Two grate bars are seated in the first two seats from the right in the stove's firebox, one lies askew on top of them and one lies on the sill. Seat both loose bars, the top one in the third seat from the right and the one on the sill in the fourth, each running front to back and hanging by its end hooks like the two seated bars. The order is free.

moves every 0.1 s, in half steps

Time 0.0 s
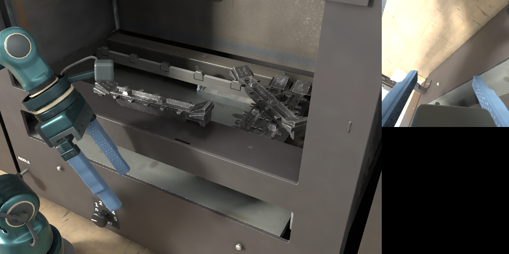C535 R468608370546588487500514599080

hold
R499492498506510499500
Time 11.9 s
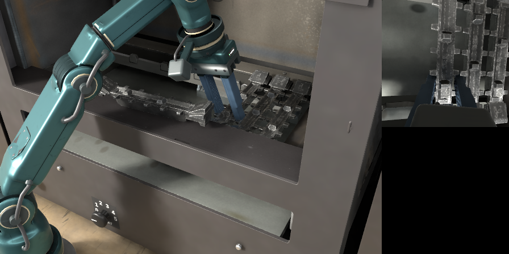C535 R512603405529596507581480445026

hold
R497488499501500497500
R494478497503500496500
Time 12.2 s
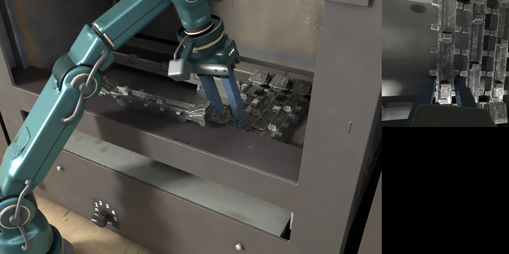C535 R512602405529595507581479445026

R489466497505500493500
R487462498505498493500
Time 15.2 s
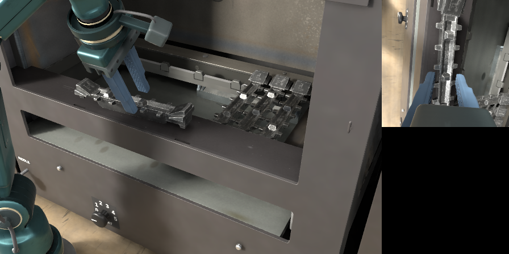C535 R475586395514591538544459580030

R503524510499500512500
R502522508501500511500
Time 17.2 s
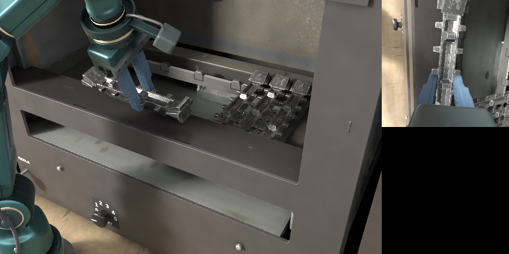C535 R477587398513592537556462574021

R540486533503560505500
R548488540504566507500
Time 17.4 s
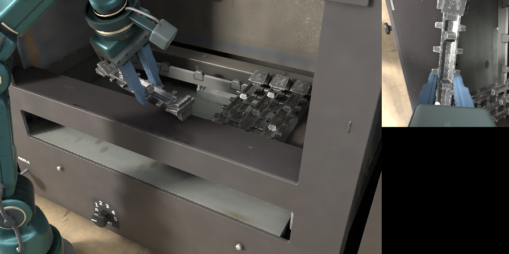C535 R480586401518592534569463562021

R556490547507568505500
R560490550510570502500
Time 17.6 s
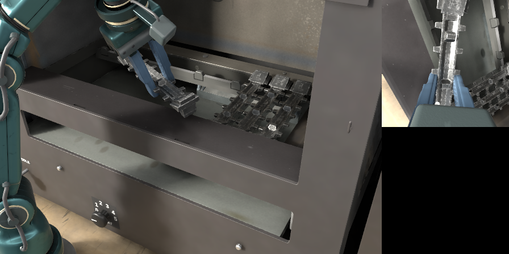C535 R485585405523592531581464546021

R561492552511570499500
R560494550512570498500
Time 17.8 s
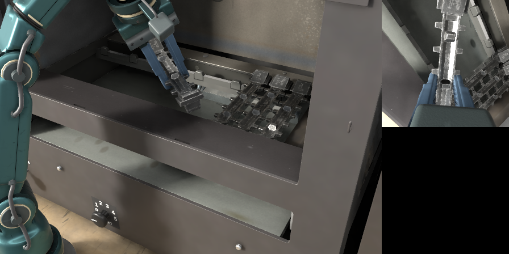C535 R490585410530591527589463527021

R558500546514568497500
R556504543517568498500
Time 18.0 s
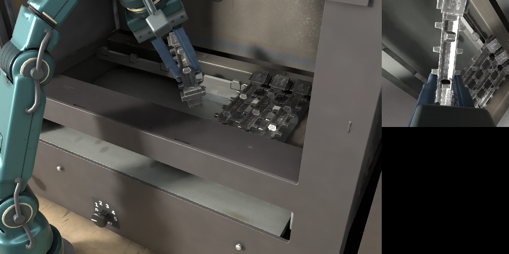C535 R496585414536590523592462506021

R550512535519568501500
R542518525519566506500
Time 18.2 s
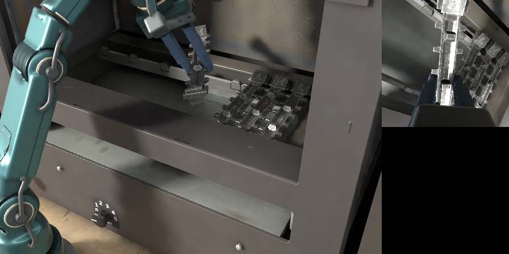C535 R501586417541589520591462484021

R529526512520558512500
R516530501518548518500
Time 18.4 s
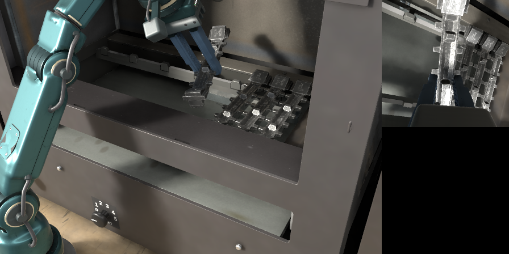C535 R504588419542589517587466465021

R506528495515536517500
R503522492510524515500
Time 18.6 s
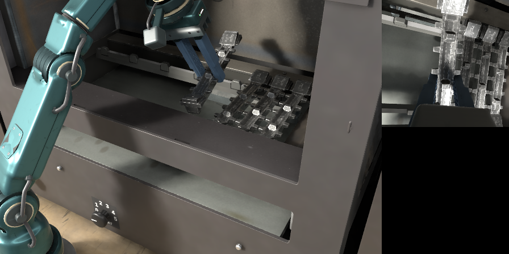C535 R505591419538591516584473453021

R499512494507512510500
hold
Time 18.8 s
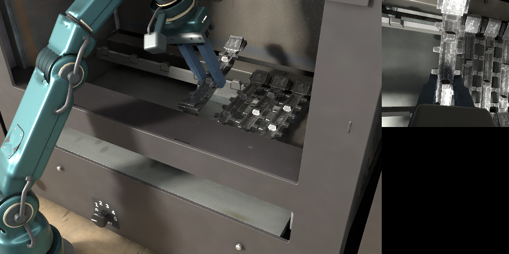C535 R505593418536592517582477448021

R497498499
hold
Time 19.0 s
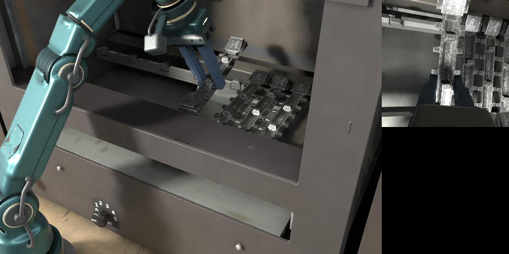C535 R505593418535592517582478448021

hold
R499506498498500501500
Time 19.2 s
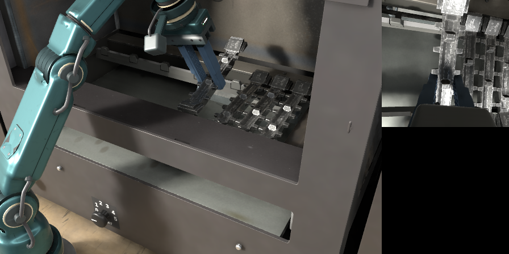C535 R505593418535592517582478448021

R499514498497500504500
R500522496496500505500
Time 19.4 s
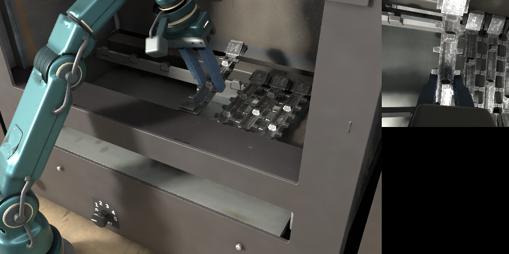C535 R505595418534593516583479448021

R502524495494500505500
R503524494492500506500
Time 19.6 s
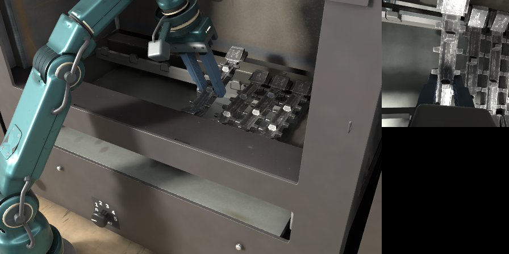C535 R505598417532594514583479448021

R504522495491500505500
R504518495493500504500
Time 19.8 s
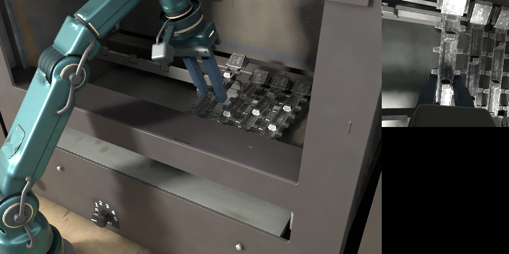C535 R505600417530595511583479449021

R504514498495500503500
R504510498
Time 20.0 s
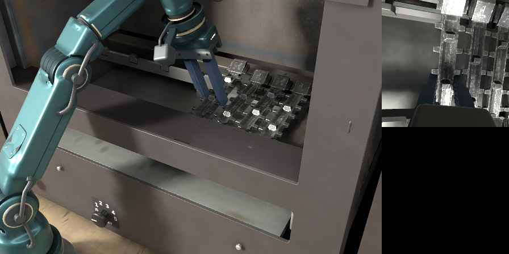C535 R506601417529595509584479449022

R502508499498500501500
hold
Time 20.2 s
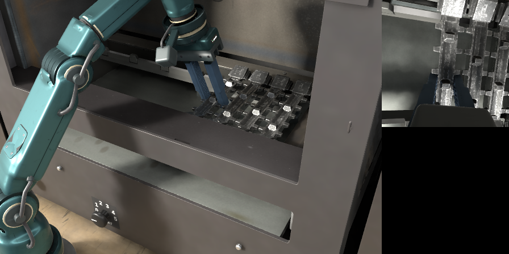C535 R506602417529595509584479449022

R500504500500500500510
R500504500500500500507
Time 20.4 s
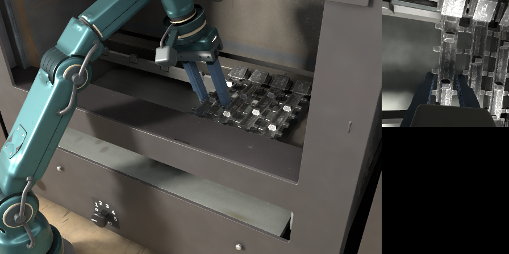C535 R506603417529595509584479449032

hold
hold
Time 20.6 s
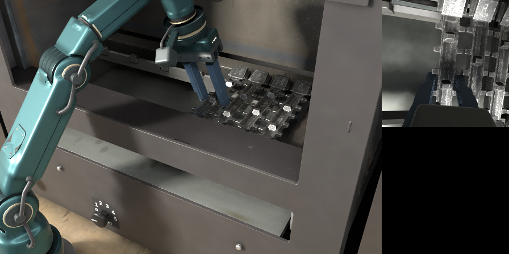C535 R506603417529595509584479449029

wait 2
R497490499
R495478498502500499500
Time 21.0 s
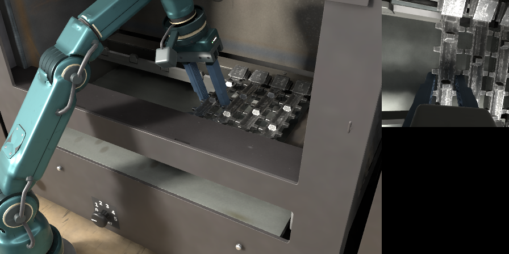C535 R506602417529595509584479449029

R492470497503500496500
R489466497503500494540
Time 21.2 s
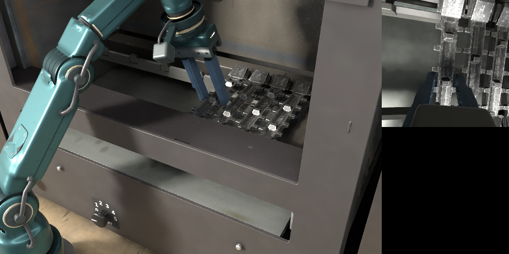C535 R505600416530595509583479449029

R487464496507504492540
R485462492512508489540
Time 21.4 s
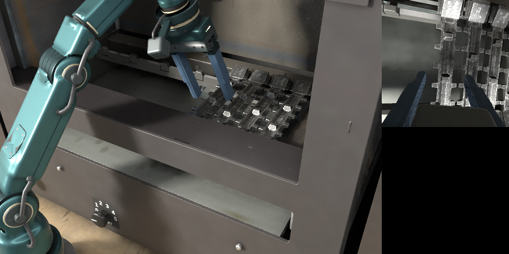C535 R504597416532594511583478448068

R483460489518514486500
R479458486521518484500
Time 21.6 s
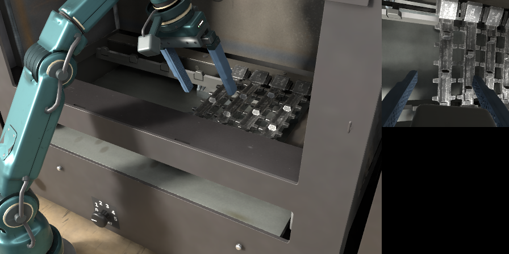C535 R503593415536592514580477444080

R474454480527524483500
R467452472532528483500
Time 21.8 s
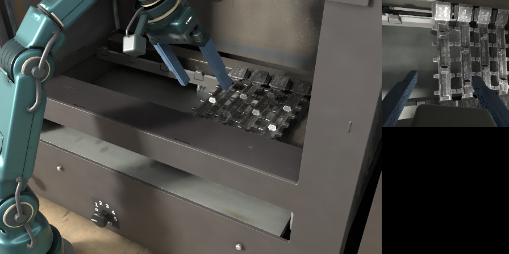C535 R501589414542589518575478437080

R461448464534532487500
R456446460534534491500
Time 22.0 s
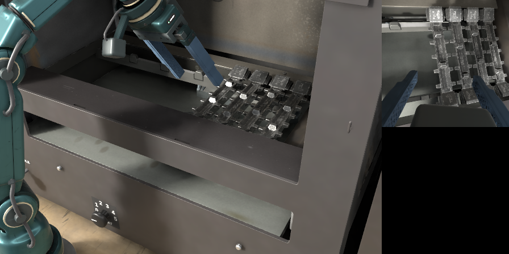C535 R497585411548584523567481428080

R456448460532532497500
R460454462528530501500
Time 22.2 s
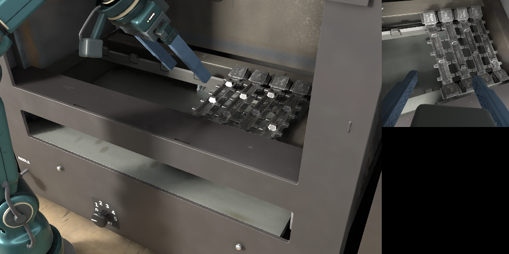C535 R493580407552581527559488420080

R467464467522524504500
R474472475518520504500
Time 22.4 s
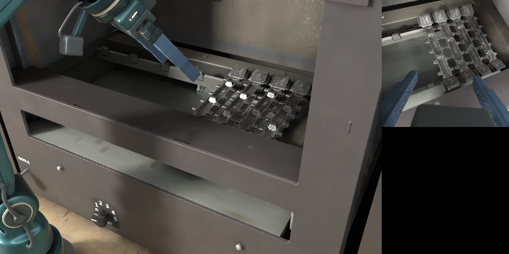C535 R490576404554579528552495415080

R483482484511512503500
R492492493
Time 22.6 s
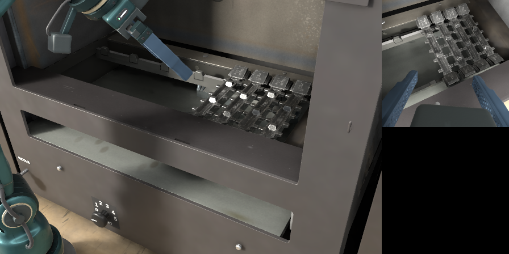C535 R488574402554578530548499412080

hold
hold
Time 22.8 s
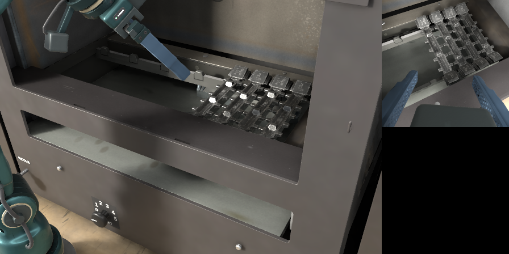C535 R488574402554579529548500412080

hold
hold
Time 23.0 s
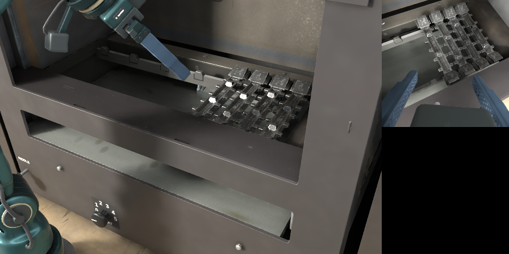C535 R488574402554579529548500412080

hold
hold
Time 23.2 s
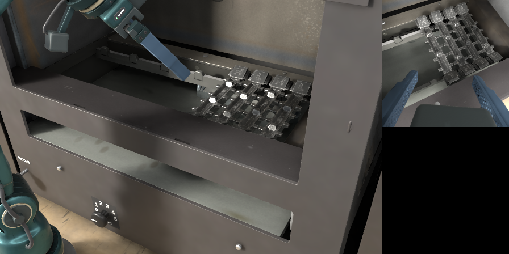C535 R488574402554579529548500412080

hold
hold
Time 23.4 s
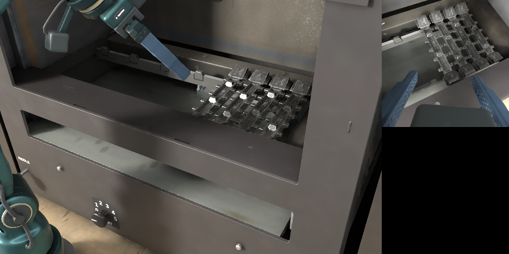C535 R488574402554579529548500412080

done
